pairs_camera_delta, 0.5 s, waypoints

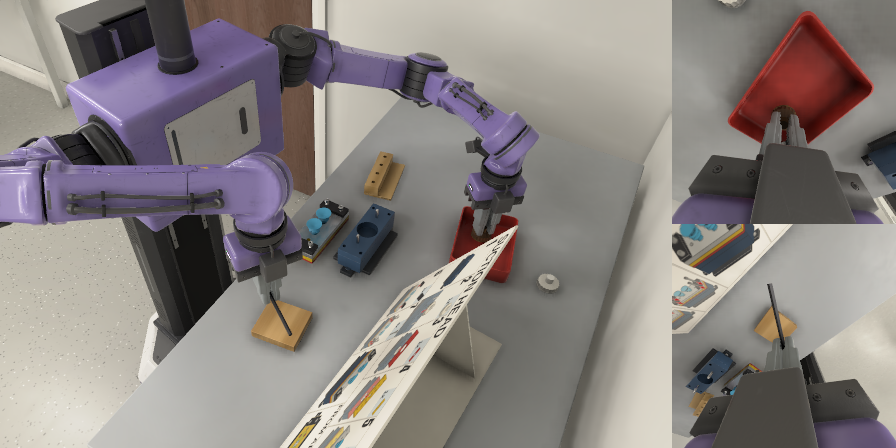R -100 99 822, -2 69 72, -89 32 -33, 4. L 288 3 1077, -1 69 72, -98 12 -13, 12. Base. Camera 808, 1 -69 -72

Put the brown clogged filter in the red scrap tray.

R: position x=+0 y=+0 z=+0 grip=-4 | L: position x=-1 y=+2 z=+2 rotation rx=+0.0 ry=+0.1 rz=+0.0 grip=-12
